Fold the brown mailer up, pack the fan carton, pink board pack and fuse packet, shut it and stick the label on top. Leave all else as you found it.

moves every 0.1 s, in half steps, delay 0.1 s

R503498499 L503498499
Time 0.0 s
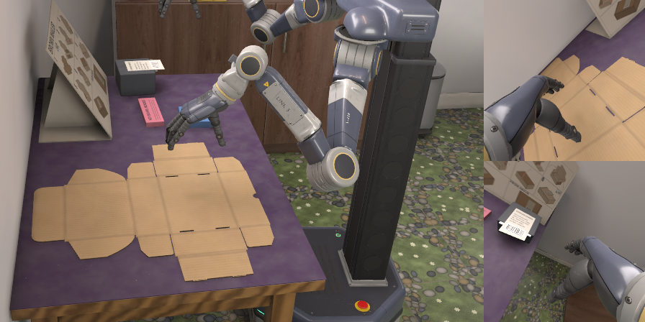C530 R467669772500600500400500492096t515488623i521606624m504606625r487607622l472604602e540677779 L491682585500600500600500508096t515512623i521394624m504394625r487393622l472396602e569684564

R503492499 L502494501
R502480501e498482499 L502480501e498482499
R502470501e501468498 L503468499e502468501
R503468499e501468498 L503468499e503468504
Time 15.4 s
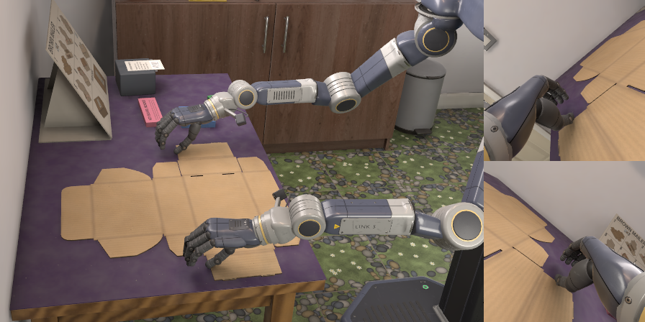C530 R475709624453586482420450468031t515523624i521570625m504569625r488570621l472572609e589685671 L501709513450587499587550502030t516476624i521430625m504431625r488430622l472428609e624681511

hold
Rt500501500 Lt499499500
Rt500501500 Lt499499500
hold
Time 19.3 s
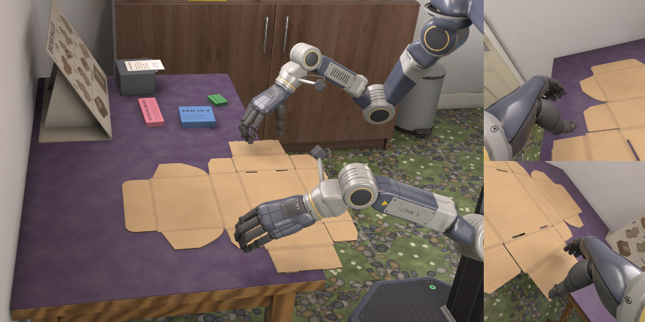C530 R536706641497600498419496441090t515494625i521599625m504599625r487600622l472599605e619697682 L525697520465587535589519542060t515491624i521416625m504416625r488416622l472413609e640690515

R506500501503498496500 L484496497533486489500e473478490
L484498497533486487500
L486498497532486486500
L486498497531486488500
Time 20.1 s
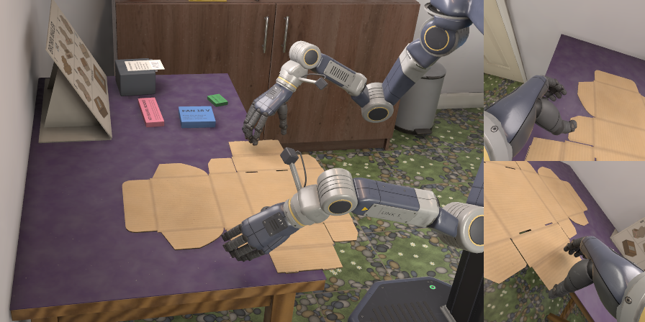C530 R538706642500600500420500439090t515494625i521599625m504599625r487600622l472600605e618696683 L518696520469567567577477559060t515491624i521416625m504416625r488416622l472413609e630682513

L486498499531484488500
L488498498531484488500
L486498497531486488500
L486500499531486488500
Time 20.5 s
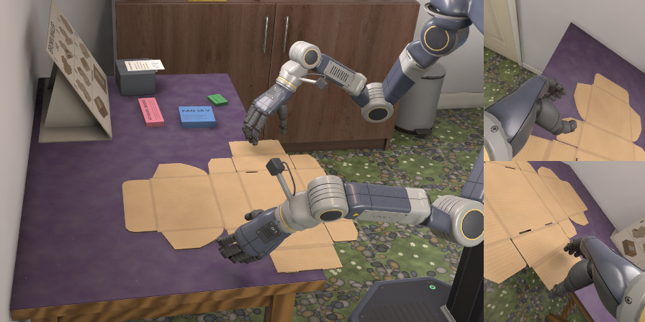C530 R538706642500600500420500439090t515494625i521599625m504599625r487600622l472600605e618696683 L515696520466553578568456559060t515491624i521416625m504416625r488416622l472413609e625679514

L486500499531486488500
L488500499532486486500
L488498499532486486500
L488500499531486488500
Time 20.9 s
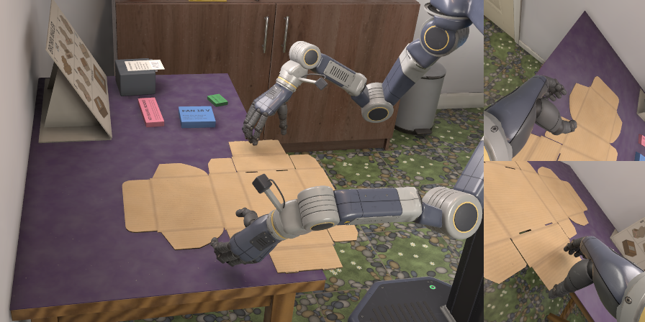C530 R538706642500600500420500439090t515494625i521599625m504599625r487600622l472600605e618696683 L511695520462536585556436552060t515491624i521416625m504416625r488416622l472413609e620675515

L488500499531486488500
L487500501531486488500
L489498502524488491500
L498500500513494495500
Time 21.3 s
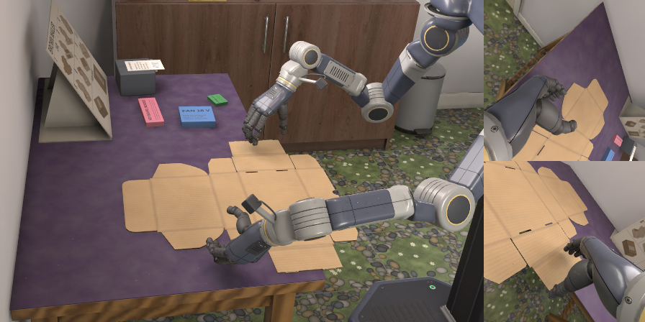C530 R538706642500600500420500439090t515494625i521599625m504599625r487600622l472600605e618696683 L508695520456520588545420540060t515491624i521416625m504416625r487416622l472413609e616671516

L502498500
hold
hold
R502512502 L506500501
R502526502 L508502502500498500500
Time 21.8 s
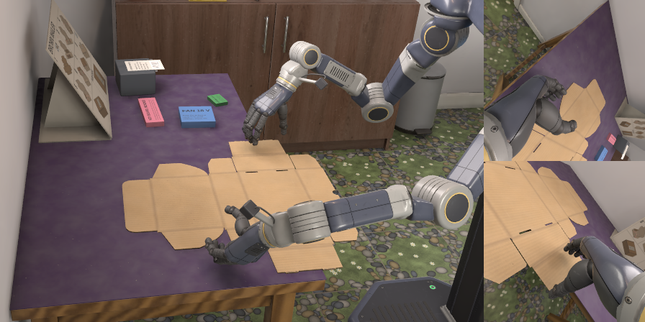C530 R538706642500600500420500439090t515494625i521599625m504599626r487600622l472600605e618696683 L507695520455517588543418538060t515491624i521416625m504416625r488416622l472413609e615670517

R502530502500498500500 L506502501
R502528502500498502500
R505518503497500516500
R510508502494500529500
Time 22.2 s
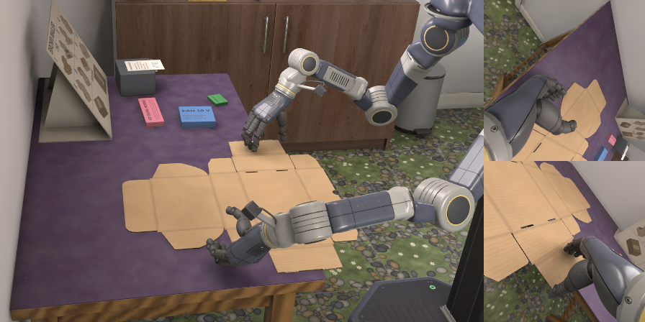C530 R537712642499600500421499439090t515494625i521599625m504599625r487600622l472600605e621698681 L508696520454517587542418539060t515491624i521416625m504416625r488416622l472413609e616672517

R510504502493500535500
R510500502493500535500
R510500502493500535500
R510500502493500533500 L503498507
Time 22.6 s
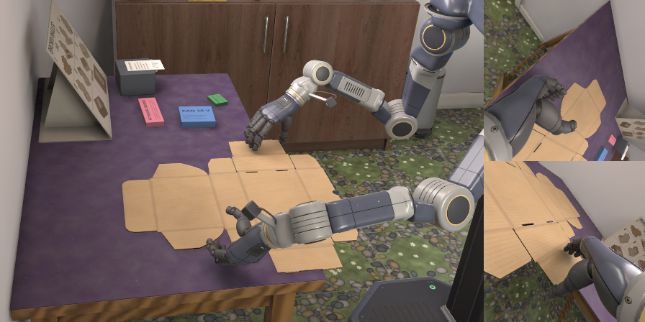C530 R538713642476597495424477439090t515494625i521599625m504599625r487600622l472600605e637705672 L508696520454517587543418538060t515491624i521416625m504416625r488416622l472413609e616672517

R505500503495500522500 L495500534
L488500565
L485500581e499518522
R502500502500500498500 L485498583
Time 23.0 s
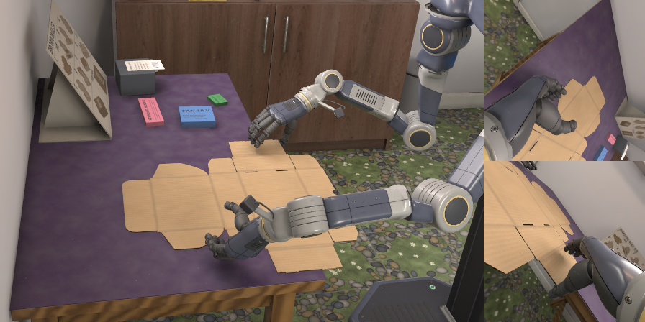C530 R539713642460591492429463440090t515494625i521599625m504599625r487600622l472600605e646707663 L506696527454517587543418538060t515491624i521416625m504416625r488416622l472413609e616674519

R500498498502500488500 L485498581
R496498497505500477500 L487498573
R494500499506500471500e435484566 L494498546
R496500499507500469500 L499498516
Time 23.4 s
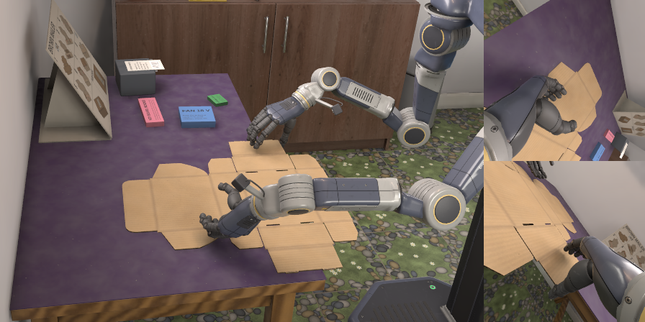C530 R538713642468595493426471440090t515494625i521599625m504599625r487600622l472600605e641706668 L503696544454517587542418539060t515491624i521416625m504416625r488416622l472413609e615677525

R496502499507500469500
R496504499506500471500
R496510499505500477500
R498522500504500480500
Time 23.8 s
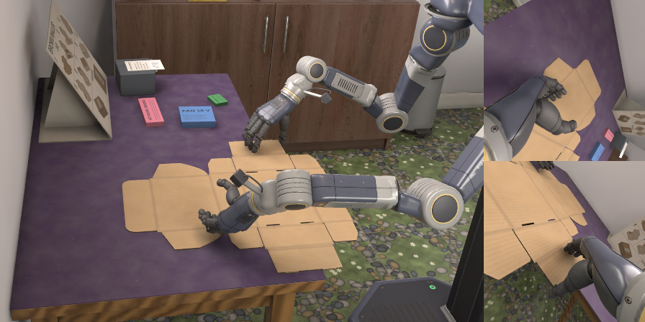C530 R538713642490600498421491439090t515494625i521599625m504600625r487600622l472600605e627701679 L502696546454517587543418539060t515491624i521416625m504416625r488416622l472413609e615677525

R500526500503500484500
hold
hold
Rm499501503
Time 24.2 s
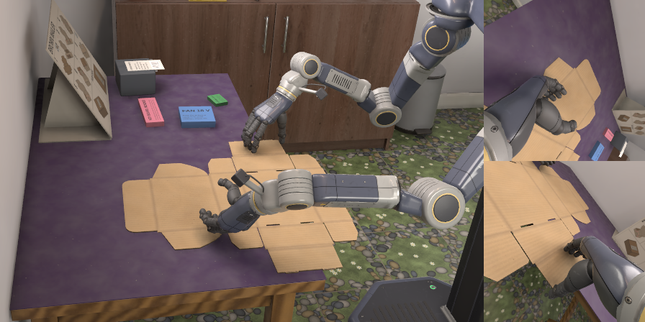C530 R537713642496600498421496439090t515494625i521599625m505599623r487600622l472600605e623699681 L503695546454517587543418538060t515491624i521416625m504416625r488416622l472413609e615677525

Ri500501500
hold
Rm499502503 L498500500
Rt500501499 L496502499
Rm499502504
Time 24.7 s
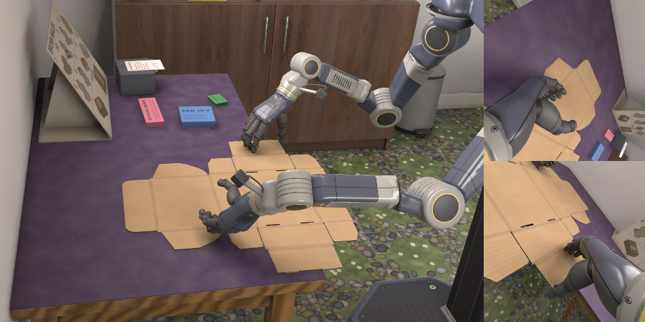C530 R537713642495600498421495439090t515494625i521600625m505598624r487600622l472600605e623699681 L503696546454517587543418538060t515491624i521416625m504416625r488416622l472413609e615677525

Rm498503504
hold
hold
R504534503m498504502 L509484504491504514500
R504536503t500500501 L519466508484508527500
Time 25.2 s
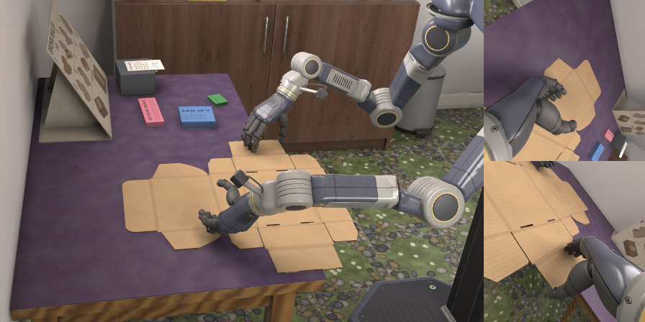C530 R537713642495600498421494439090t515494624i521600625m504598626r487600622l472600605e623699681 L502696546454517587543418538060t515491624i521416625m504416625r488416622l472413609e614677526

R504536503m498505502 L523462509483508531500
R502536500 L523466509485508532500
L521472508483510531500
Rm498505502 L519476506483512531500
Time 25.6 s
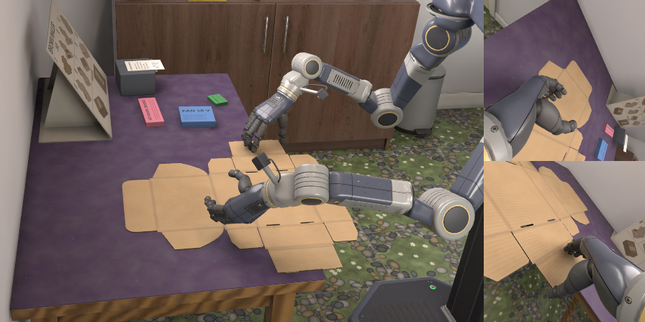C530 R537713642494600497421494439090t515494625i521600625m504598625r487600622l472600605e624700681 L508688547455518588562435544060t515491624i521416625m504416625r488416622l472413609e622684525

L521480506483514531500e529520498
L521486506484514529500e529520498
Rm498506502 L522492505484514529500e526520501
L522498503484516529500
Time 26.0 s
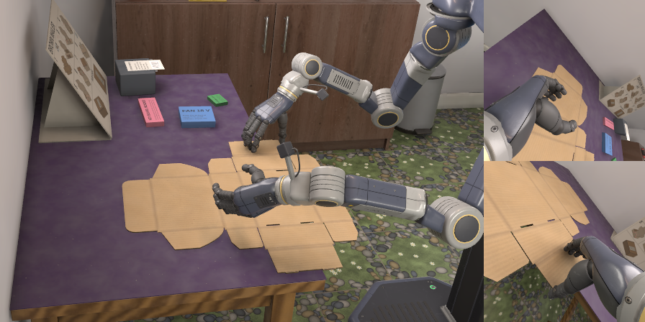C530 R537713642494600497421493439090t515494625i521600625m504598625r487600622l472600605e624700681 L513683549459519589579457545060t515491624i521416625m504416625r488416622l472413609e628689525

L524502503484516527500
Rm498506502 L524508503484518527500
L524510501482518527500
Rm498507502 L524514501482518527500
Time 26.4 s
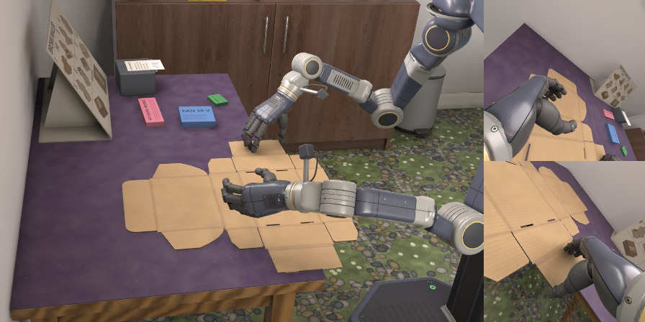C530 R537713642494600497421493439090t515494625i521600625m504599625r487600622l472600605e624700681 L519683549466522591590481538060t515491624i521416625m504416625r488416622l472413609e633693526

L524518503481518525500
L522526503477518522500
Rm497507501 L522530505477520522500
L522530505477520522500
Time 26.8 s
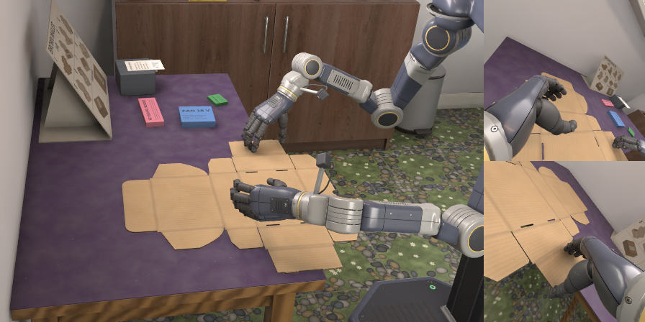C530 R537713642494600497421494439090t515494625i521600625m504599625r487600622l472600605e624700681 L525687549473531591596504527060t515491624i521416625m504416625r488416622l472413609e636695527

L520532502477518522500
Rm498508502 L520536500477520522500
L519540496477522520500
L516542493476522519500
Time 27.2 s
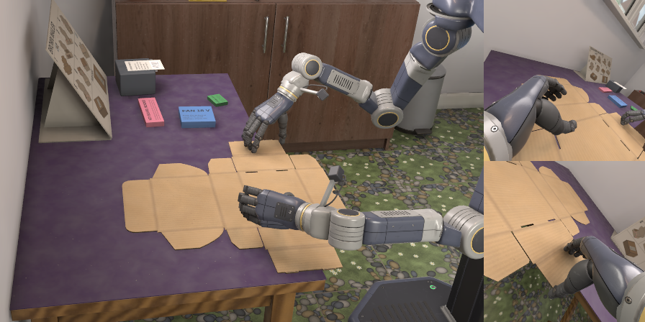C530 R538713642494600497421494439090t515494625i521600625m504599625r487600622l472600605e624700681 L531695550480542588597524510060t515491624i521416625m504416625r488416622l472413609e638696528

L514544493476522519500
L514544493478522518500
L511542496480518516500
L508540500485514513500
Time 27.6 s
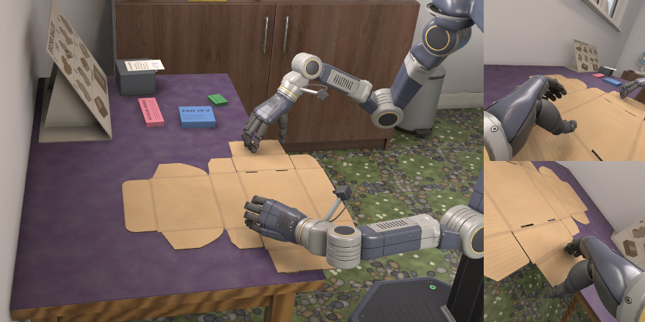C530 R538713642494600497421494439090t515494625i521600625m504599625r487600622l472600605e624700681 L535704548487555583592538489060t515491624i521416625m504416625r488416622l472413609e636694526

L504534503490512510500
L501528504490512510500
L502524511485516513500t496503500
Rm498508502 L501520516484520519500t492506500
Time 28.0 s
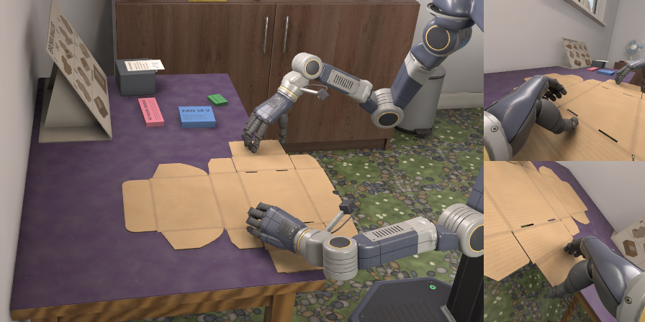C530 R538713642494600497421494439091t515494625i521600625m504599625r487600622l472600605e624700681 L537709547489561579586545477055t521486624i521416625m504416625r488416622l472413609e634693525

L502518519484522525500t489509500
L504516519486522528500t487511500
Rm498508502 L505516517490520529500t485513500
L505516517491520531500t484515500
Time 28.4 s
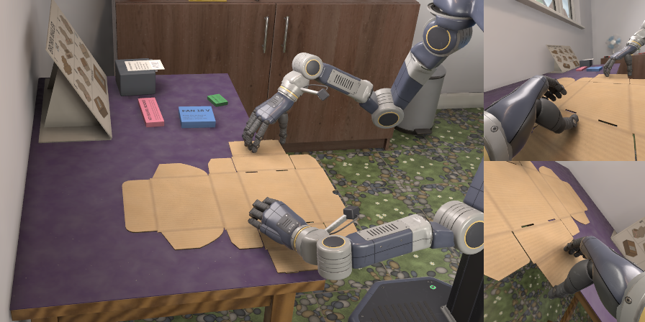C530 R538713642494600497421494439091t515494625i521600625m504600625r487600622l472600605e624700681 L538709548490567573572556459052t523483623i521416625m504416625r488416622l472413609e631690524

L505518515491520531500t483516500
Rm499507502 L505520515490520529500t483518500e491490496
L505520513491520531500t482520499e491492496
L506522511493520531500t482521498
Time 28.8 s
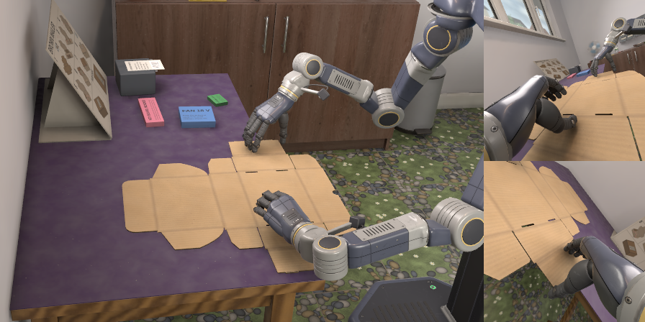C530 R538713642494600497421494439091t515494625i521600625m504601626r487600622l472600605e624700681 L541708550485569571551566445052t519483624i521416625m504416625r488416622l472413609e629688523

L504524511493518531500t482523497
Rm499506502 L502524511491518531500t483524497
Rm499505501 L504524509491520531500t485526497
L504526509492518529500t485528496
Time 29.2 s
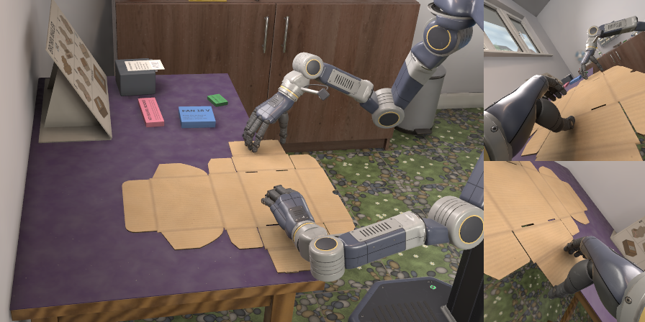C530 R538713642494600497421494439091t515494625i521600625m504601626r487600622l472600605e624700681 L543707551479569569526572436051t515482624i521416625m504416625r488416622l472413609e627687523

L498526508496510518500t486529496
Rm499504502 Lt494529496
Lt497529496
Rm499503502 Lt499529496
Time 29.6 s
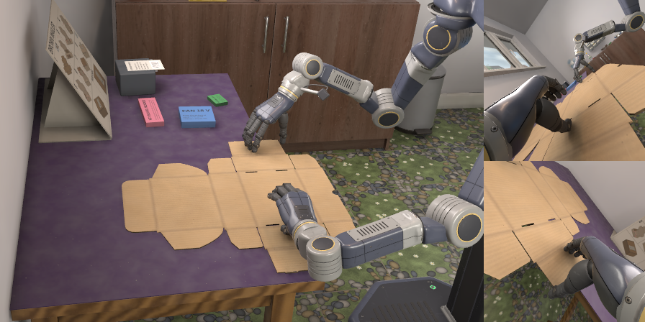C530 R538713642494600497421494439092t515494625i521600625m504601625r487600622l472600605e624700681 L545707552474568569509573432053t506484623i521416625m504416625r488416622l472413609e626686523

Rt500496499i500503500m498507501r500504500l500503498 L491524502499500494500t501534495i500495500m500495500r500495500l501497500
L487522501503494484500t502532496
Ri500502500m498508501 L484518499508486473500t505530497r500496500
Rl501499501 L484520499509482467500t506527497l500498499
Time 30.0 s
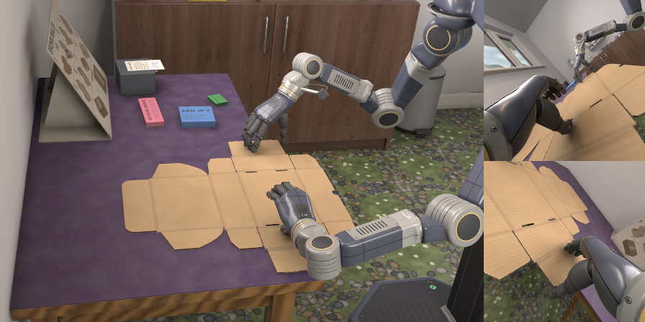C530 R538713642494600497421494439096t515491624i521603625m504602625r487603622l472602603e624700681 L544707552475568569512573433059t508487623i521412625m504412625r487412622l473411609e626686523

R496534497507500487500m498508501 L484520497507482465500t508525497
Rm498509501l500499500 L486522497507482465500t509522497
Rm498510501l500501499 L488522498507480465500t510521497
L490522498507480465500t508520498
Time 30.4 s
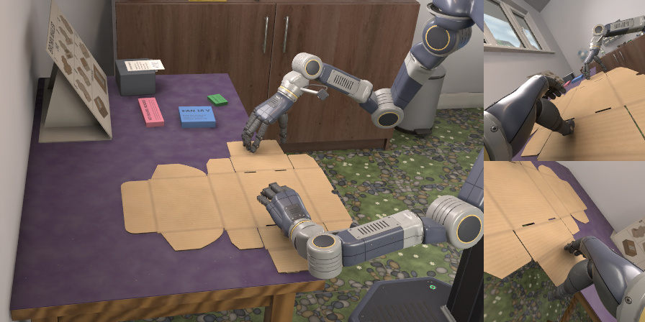C530 R537713642494600497421494439096t515490624i521603625m504605625r487604622l473601604e624700681 L541706551481569570537571440063t512489623i521411625m504411625r487411622l473409608e627687523

Rm499505501 L493522496509480467500t508520498
L493524496509480467500
L492524498509480467500e518512500
R503532496m500501502 L492522500509480469500t501517499
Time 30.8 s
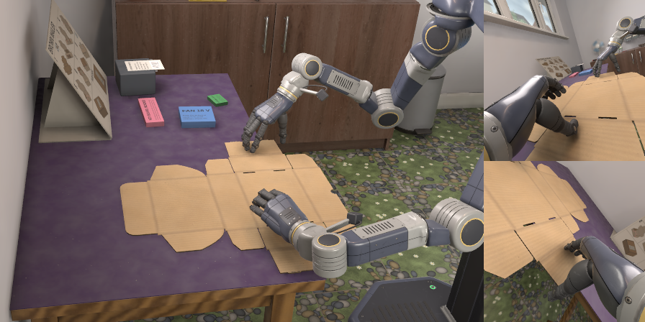C530 R537713642494600498421494439096t515490624i521603625m503608625r487604622l473599605e624700680 L539707549486569571560563451065t520491622i521411625m504411625r487410622l473409608e629689524

Rm500500502 L494518501510480470500t500517499
Rm500499502 L493512503514478472500t497516499
Rm500498502 L495504505517476477500t496514498
Rm501497503 L494496507519476479500t495512498
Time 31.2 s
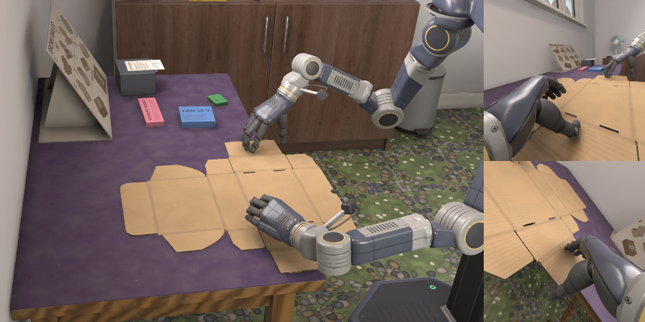C530 R537713642494600497421493439096t515490624i521603625m503608625r487604622l473599605e624700680 L537708549490566575579551465070t522496622i521411625m504411625r487410622l473409608e633691524

Rm501496503 L494490507520476482500t494509499
L493482505520474484500t494506499
Rm501495503 L493482503520474484500t497493503
Rm501494503 L491486502520476482500t499490503
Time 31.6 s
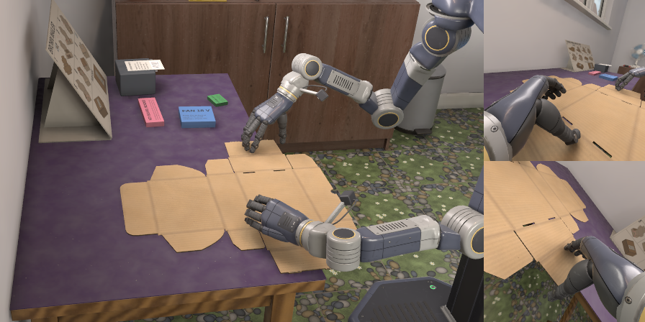C530 R537713642494600497421493439096t515490624i521603625m503608625r487604622l473599605e624700680 L536705550484556581589543487082t516508621i521411625m504411625r487410622l473409608e638696528

Rm501493503 L487490501520476482500t500490503
L484496501520476484500t500493501
Rm501492503 L482500500522478484500
Rm501491503 L480502496522478484500
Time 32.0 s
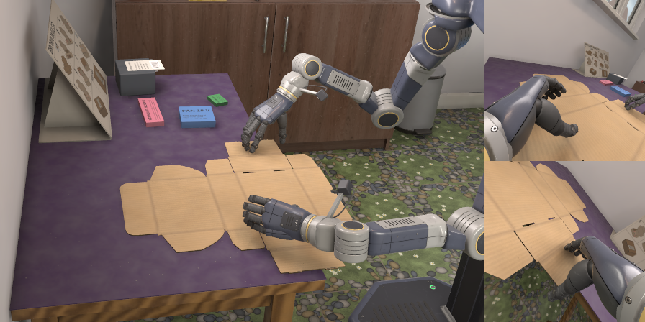C530 R537713642494600497421493440096t515490624i521603625m503607625r487604622l473599605e624700680 L533702550476546585595531510071t515497624i521411625m504411625r487410622l473409608e642699531

R504530499 L480502490520478484500
R506518499m501490503 L485500476517478485500
R506506499m501490503 L492496460513480488500
R504494499m501489503 L503488435506482493500
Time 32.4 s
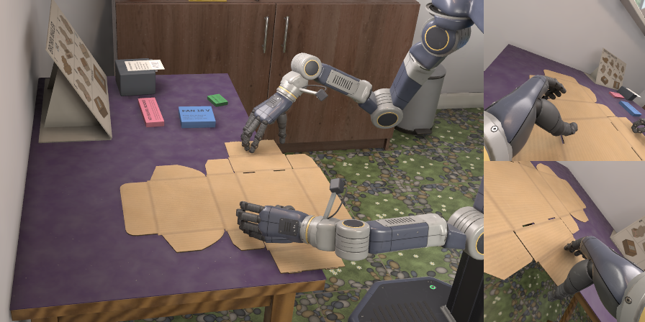C530 R537713642495600498421494439096t515490624i521603625m503607625r487604622l473599605e624700681 L529702548467536587594516529069t515495624i521411625m504411625r487410622l473409608e644700533

R506486499m502489502 L513482417498484498500
R506488499m501491501 L519478408496484499500e509494475
Rm500502499 L519480410496486499500
Rm499507498 L512488443498492500500
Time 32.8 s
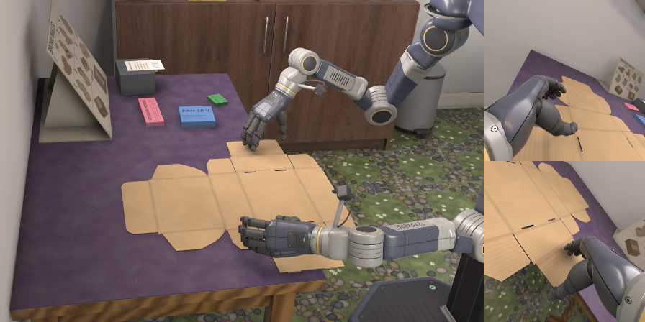C530 R537711642499600500421499439094t515490624i521603625m505596628r487604622l473599605e620698682 L530699531457537582590513542069t515495624i521411625m504411625r487410622l473409608e646700530

Rm499507498
hold
L502500502
hold
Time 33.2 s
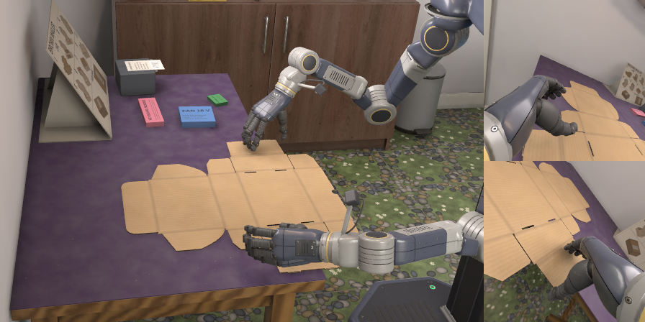C530 R538711642500600500421500439096t515490624i521603625m504603625r487604622l473600605e620697682 L531697523454537580589513545069t515495624i521411625m504411625r487410622l473409608e646699528

hold
L504500501
L506500501
hold
hold
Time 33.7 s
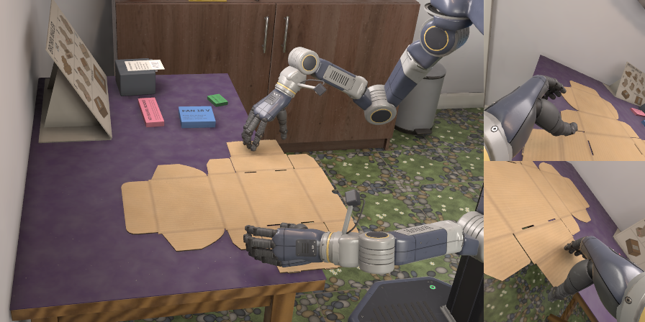C530 R538711642500600500421500439096t515490624i521603625m504603625r487604622l473600605e620697682 L532697523454537580589513545069t515495624i521411625m504411625r487410622l473409608e646699528

hold
R494504501500498500500t500506501i500496500m500495500r500495500l499499501 L490498498509496488500t500497500i500502500r500505500l500504501
R490508500500496500500i500496500 L478498495519492477500t501489500i500506500m500503500
R492510498i500498500m500496500r500495500 L474498497522490474500t500496500i500504500r500502500
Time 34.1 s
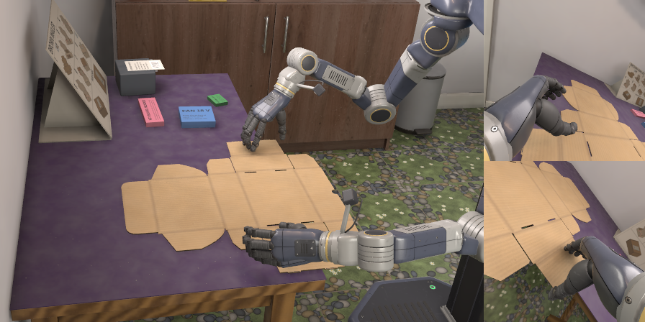C530 R537711642500600500422500438091t515494624i521599626m504600625r487601622l472599605e619697682 L530697523455536581588505547067t515494624i521412625m504411625r487413622l473411609e646699527

R500512500499500504500m500498500r500498500 L474500497522490472500t500492500i500505500m500503500r500501500
R506510501497500516500i500504498 L477498495522490472500t500502500i500501500m500503500l500501500
R510508502494500527500t500499500i500506498 L477500495522490472500m500502500
R510504502493500533500t500507501i500505499m500497500r500497500l500498501 L474500497522490472500i500499500
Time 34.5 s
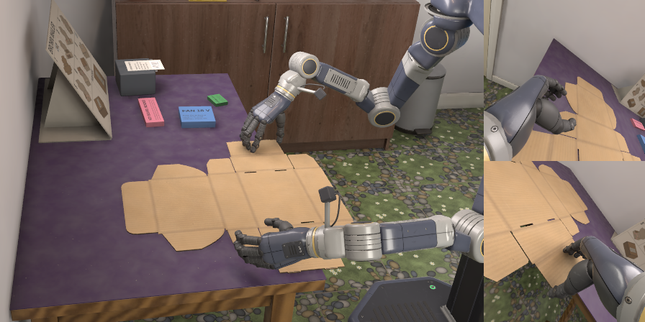C530 R536713642492600498422492437086t515495624i521595627m504598625r487598622l472598605e622699681 L524697522456532584583479552057t515488624i521417625m504415625r488415622l473413609e640695524

R510500502493500535500t500509501i500504499r500500499l500499500 L474498497522490472500
R512498502492500537500t500509501i500502499r500501500 L477498495522490472500
R512498502493500533500t500507500i500499500m500499500l500501499 L477498495522490472500
R506498501496500520500t499493499i501502498m500502500 L480498496517492479500
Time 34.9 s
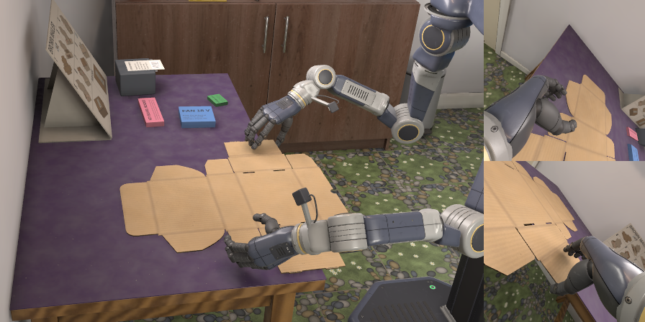C530 R537713642466594492428468439077t516504626i520597627m504595625r487598621l473595607e639706670 L519697521456526586572453551059t515490624i521416625m504415625r488415622l473413609e633690520

R502500500i501505498 L492498498508496489500
hold
Ri500505498m500501500
Ri500504498 L502498500500500500500
R502498500i500504498 L496498501505498495500
